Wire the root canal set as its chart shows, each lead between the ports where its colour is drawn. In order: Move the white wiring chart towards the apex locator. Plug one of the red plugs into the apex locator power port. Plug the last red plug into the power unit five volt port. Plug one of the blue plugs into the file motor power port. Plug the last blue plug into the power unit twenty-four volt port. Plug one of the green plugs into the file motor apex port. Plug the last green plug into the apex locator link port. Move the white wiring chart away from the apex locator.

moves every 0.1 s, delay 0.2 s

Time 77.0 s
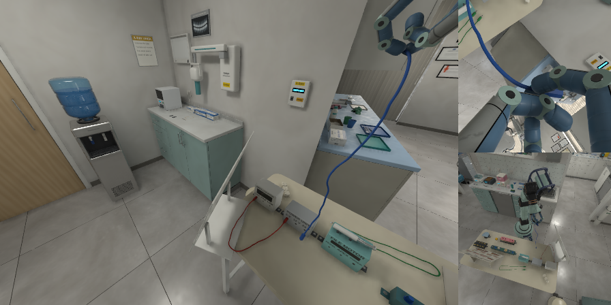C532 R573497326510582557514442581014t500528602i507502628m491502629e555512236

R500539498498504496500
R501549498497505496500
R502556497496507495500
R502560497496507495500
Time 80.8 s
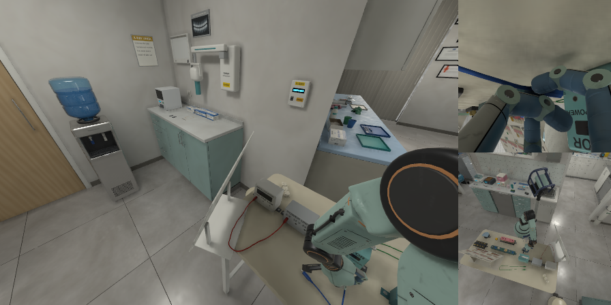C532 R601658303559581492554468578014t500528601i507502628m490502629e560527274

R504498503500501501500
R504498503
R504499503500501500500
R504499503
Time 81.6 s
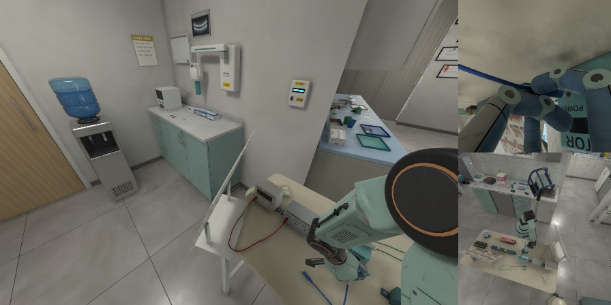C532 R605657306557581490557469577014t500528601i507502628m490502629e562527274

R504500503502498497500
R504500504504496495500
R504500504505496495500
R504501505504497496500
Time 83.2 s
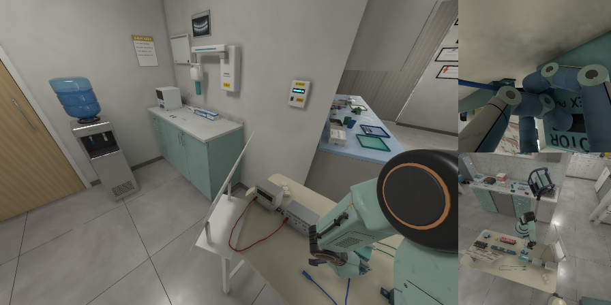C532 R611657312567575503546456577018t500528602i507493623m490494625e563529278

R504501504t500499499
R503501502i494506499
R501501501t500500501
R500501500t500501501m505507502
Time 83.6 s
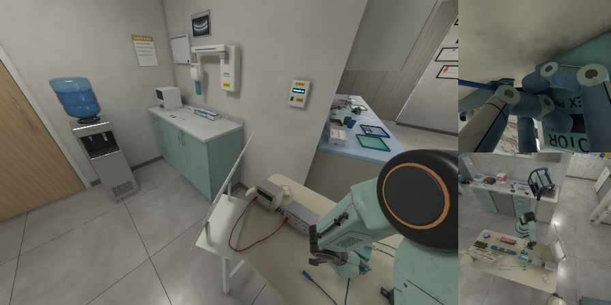C532 R611656312567575503546456577018t500528600i507492624m490493624e563529277

R499501499
R499501498
R498500497
R497500497
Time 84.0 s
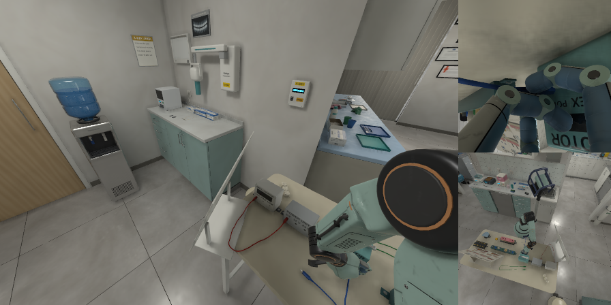C532 R610657311567575503546456577016t500528601i507496625m490497626e562529277

hold
Rt500499499i493500496
R499500499i493501496m505502499
Ri493502497m505503500
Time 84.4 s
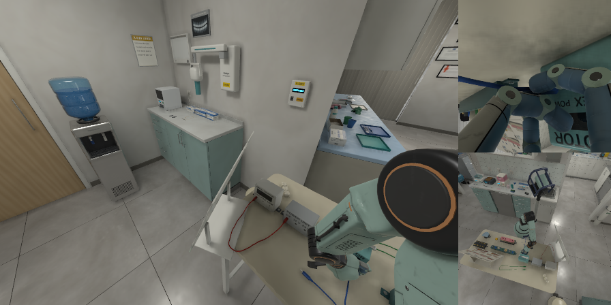C532 R609657310566575503546456577015t500529601i507499627m490500628e562529276

Rt500500501i493503497m506503500
Rm506503499
Rt500483520i507508505m496506504
R501499502t500455531i511510505m493508504
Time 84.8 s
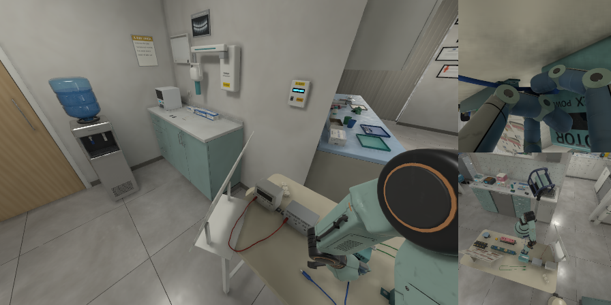C532 R609657309566575503546456577014t500528601i507501628m490502629e562529276

R501497504t500458526i511511505m492509504
R500494505t500468514i508509503m494509502
R497491504t500481506i501501500m499502500
R494487504t500487504i498498499m501498499
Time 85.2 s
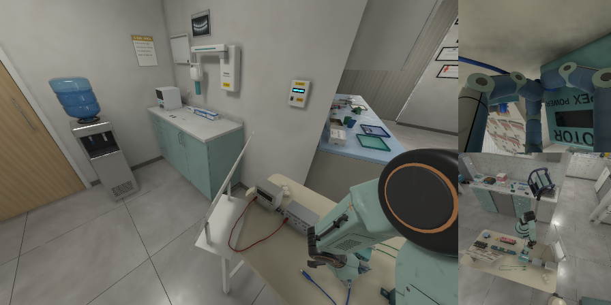C532 R609656310566575503546456577012t500494628i516509633m485509633e562528275

R490482506i497497499
R487476506t500502500
R485477505500499503500t500507499
R487484500500495510500
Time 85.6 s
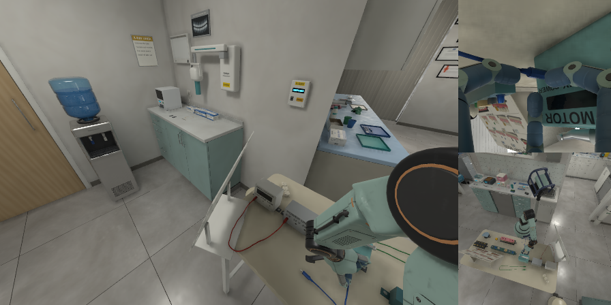C532 R606650312566575503546456577027t500474634i517510633m483510633e560525271

R489491497499491516500t500504499
R490493496498488518500
R490493497498486518500
R489493497497484517500
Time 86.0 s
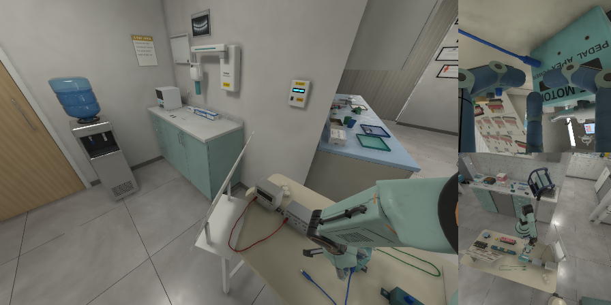C532 R600643313555583507546463581021t500481633i516509633m484509633e559519259

R489494496496483516500
R488495497495481514500
R488497497496480511500
R488498497497479509500
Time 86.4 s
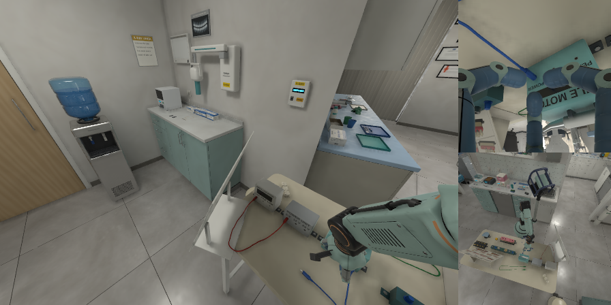C532 R594640311531594513533477591021t500482633i516509633m484509633e559515249

R487499496498477507500
R487501496499476506500
R487503496501477506500
R488506496502477506500
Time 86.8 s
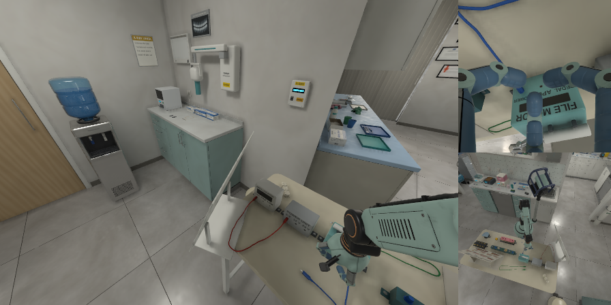C532 R588639310513598515506484599021t500482633i516509633m484509633e558514245

R488509496503477506500
R487512496505478507500
R488514497506479508500
R489515497506480508500
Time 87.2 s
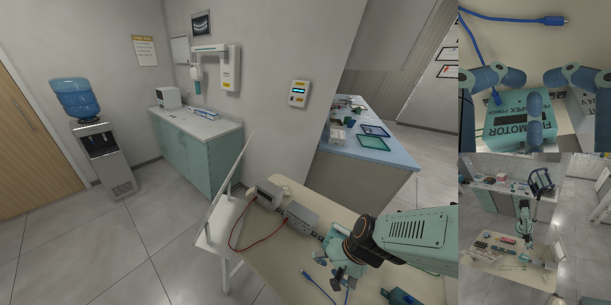C532 R583642308499598520474480594021t500482633i516509633m484509633e559514244

R490516498506482509500
R492515499506485508500
R494513499505489506500
R496512499503493504500
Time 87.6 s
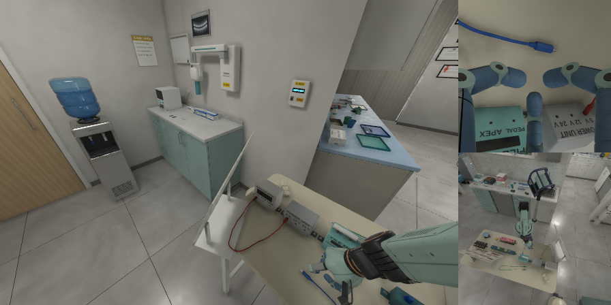C532 R577648307481595526451468581021t500482633i516509633m484509633e563516251

R498510499501496502500
R499505500
hold
hold
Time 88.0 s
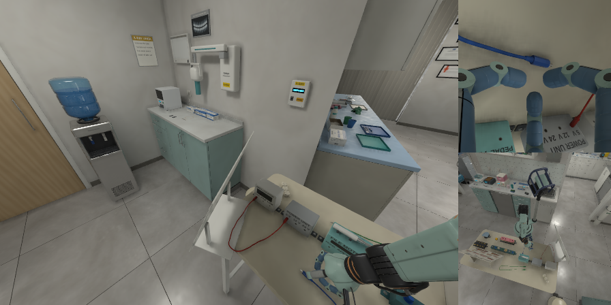C532 R575653307472592527444461573021t500482633i516509633m484509633e568519257

Rt500503503
Rt500507506
Rt500513498
Rt500517491
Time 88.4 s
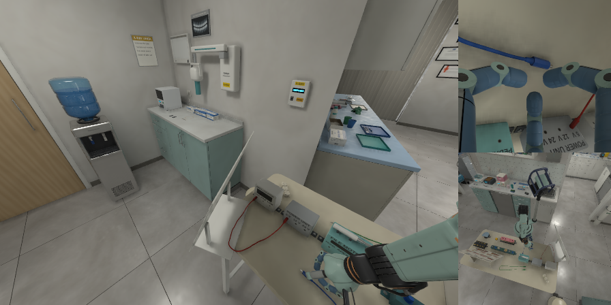C532 R575654307472592527444461573020t500483635i516509633m484509633e568519257

Rt500517490
Rt500516489
Rt500515487
Rt500514487
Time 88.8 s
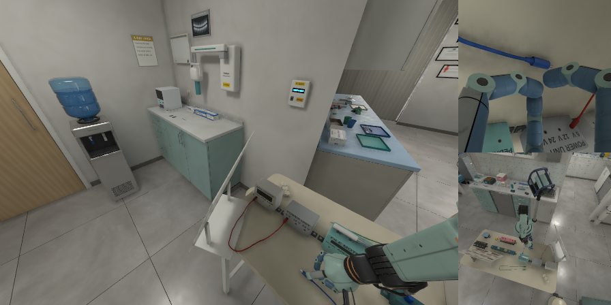C532 R575654307472592527444461573011t500503627i516509633m484509633e568519257

Rt500513486
Rt500511485
Rt500508488
hold
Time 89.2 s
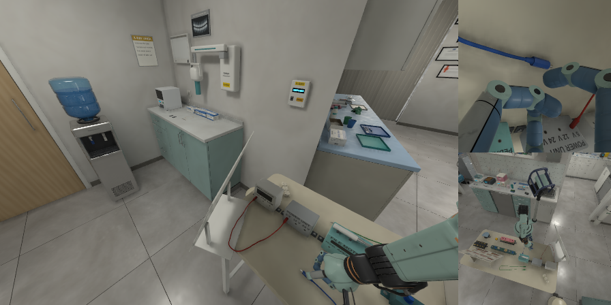C532 R575654307472592527444461573023t500522610i516509633m484509633e568519257

R500502499t500502497
R499508497499499501500
R499515495498498503500
R499518495498498503500t500500501
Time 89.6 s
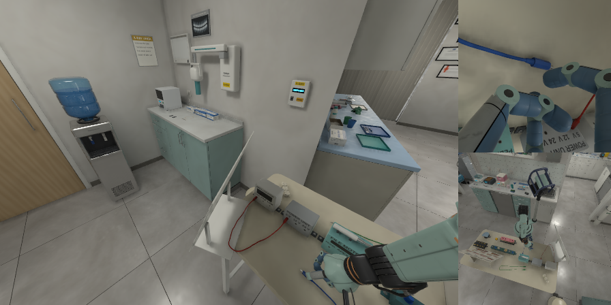C532 R575654307471592527444461573027t500528601i516509633m484509633e568519257

R500518496498499502500t500500502
R499514497t500500501
R500508499t500500498
R500503500t500500497
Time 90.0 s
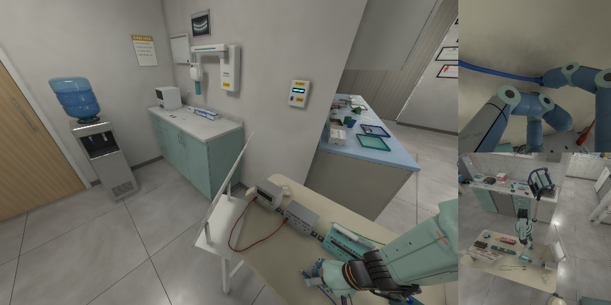C532 R575662305467592524444461573027t500528602i516509633m484509633e573523264

R500501500
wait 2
Rt500500501i494496501m506497501
Rt500500502i490494494m510494494
Ri490494492m510494492
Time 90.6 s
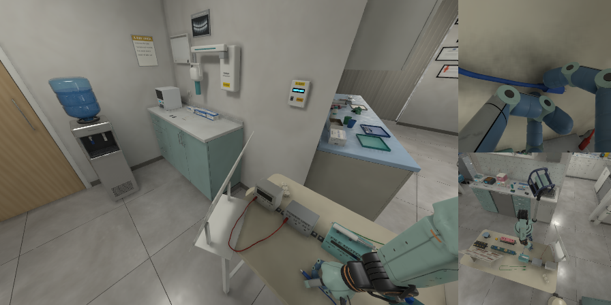C532 R575663305468592524444461573027t500528599i516509633m484509633e574525266

Rt500500502i490494491m510494491
Ri489496491m511496491
Rt500500498i488498491m511498491
hold
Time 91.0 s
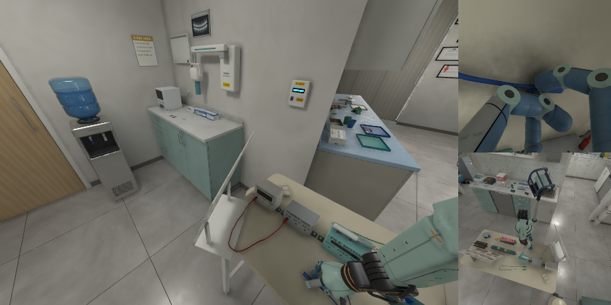C532 R575663305468592524444461573017t500528601i510503629m489503629e574525266

Ri489500492
hold
Ri491502495m509498493
hold
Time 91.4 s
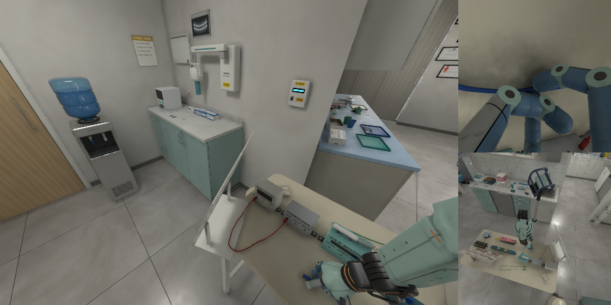C532 R575663305468592524444461573014t500528599i508501627m491504627e574525266

hold
Rt500500502
Rt500499506i495503501m507498497
R500499500t500475525i511510509m492505506
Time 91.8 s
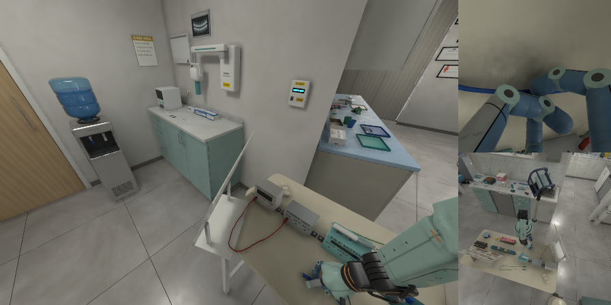C532 R575663305468592524444461573013t500528599i506500625m492505627e574525266

R500496500t500457530i513512510m490506506
R500491500i512511507m490505505
R500486500i503502501m497502501
R501485504502498499500t500486504m501499499
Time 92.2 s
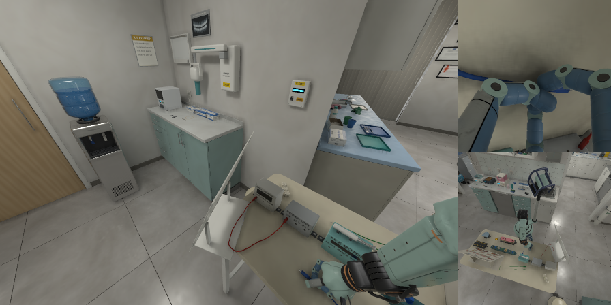C532 R575663305468592523443461573009t500506623i513508632m487508632e574524265

R503484511506495497500t500494502i497497498m502499499
R503486512506495497500t500498501i498498499
R502490506t500501500
R501495501
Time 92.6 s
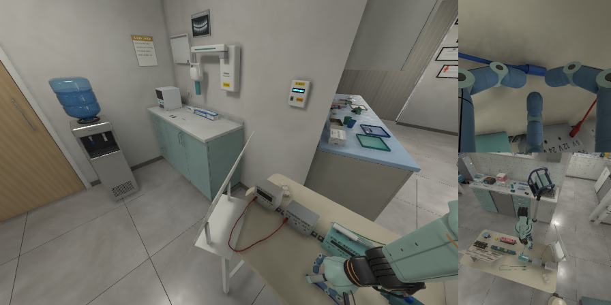C532 R575656307469591526440460569022t500481633i517510633m484509633e570521260

R500498500501500500500
hold
hold
Rt500500501
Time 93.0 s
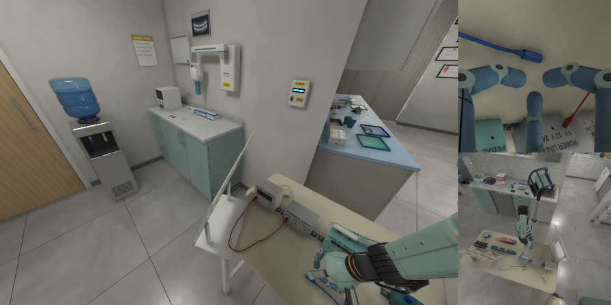C532 R576653308469591528438459567020t500482633i516509633m484509633e569520258

Rt500506506
Rt500511501
Rt500517491
Rt500517490
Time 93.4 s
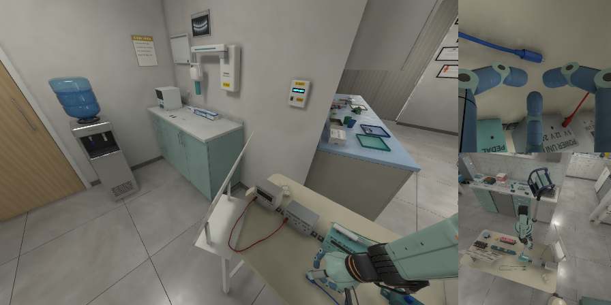C532 R576653308469591528438458567018t500485637i516509633m484509633e569520258

Rt500516489
Rt500515488
Rt500514487
Rt500513486
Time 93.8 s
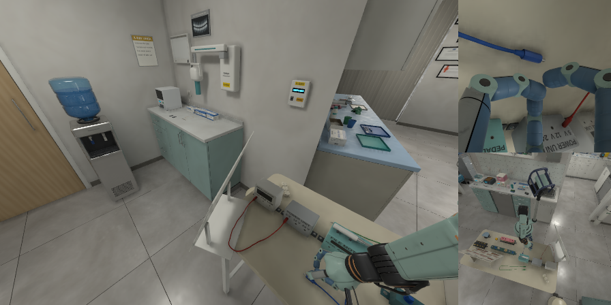C532 R576653308469591528438458567012t500506624i516509633m484509633e569520258

Rt500512487
Rt500510487
hold
hold
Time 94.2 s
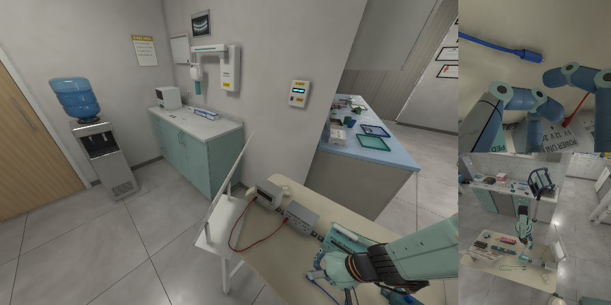C532 R576653308469591528438458567024t500523607i516509633m484509633e569520258

R501503496
R503507491501499500500t500501500
R504513487502499500500t500501501
R503517487502499500500t500500502
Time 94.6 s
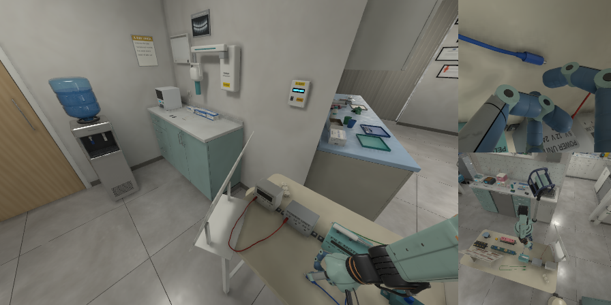C532 R576654307469591529438458566027t500528600i516509633m484509633e569520258

R502517491t500500501
R501515496501500500500t500499498
R500510499
R500505500
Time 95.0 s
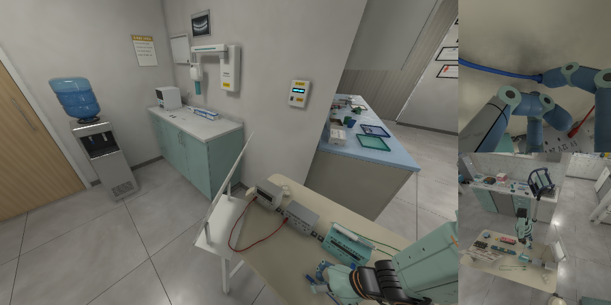C532 R577661303469590530437457565027t500528602i516509633m484509633e574523262

R500502500t500500499
hold
Rt500500501
hold
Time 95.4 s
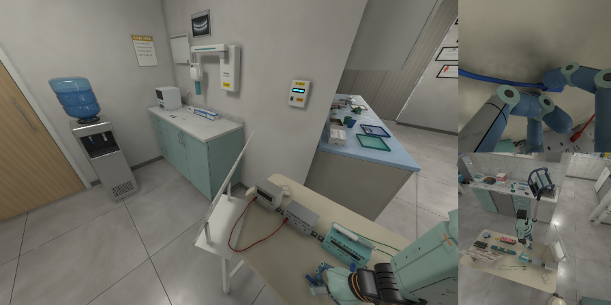C532 R577663303469590531437456564026t500528600i516509633m484509633e576524265

Rt500501502i494496502m506496502
Rt500501502i493496500m507496500
Rt500500501i489494492m510494492
Rt500499498i489494492m510494492
Ri490494491m510494491
Ri489496491m511496491
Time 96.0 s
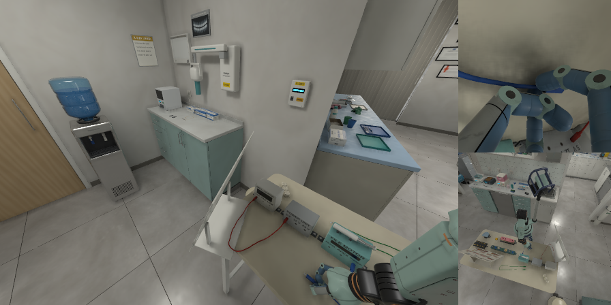C532 R577663303469590531437456564016t500528602i509504631m491504631e576524265

Ri489498491m511499491
Rm511500492
Ri489500493
Rt500501501m511500493
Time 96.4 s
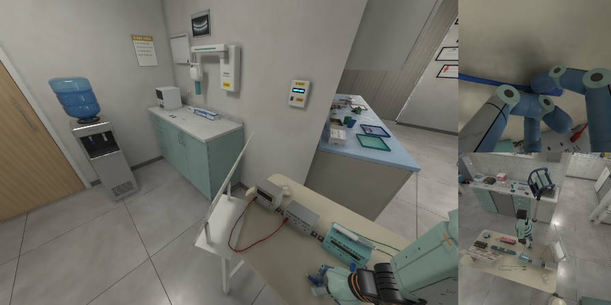C532 R577663303469590531437456564013t500527599i508501628m491501628e576524265

hold
hold
R500493500
R500486502499501500500
R501482509497508497500
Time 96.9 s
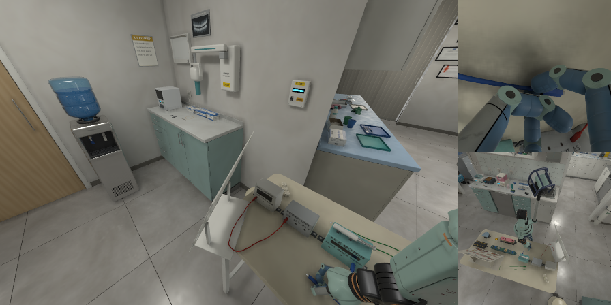C532 R577663303469590531437456564014t500528601i508501628m491501628e576524264

R503480516495515495500
R504478521494519494500
R504478522494521495500
R502480523495522496500
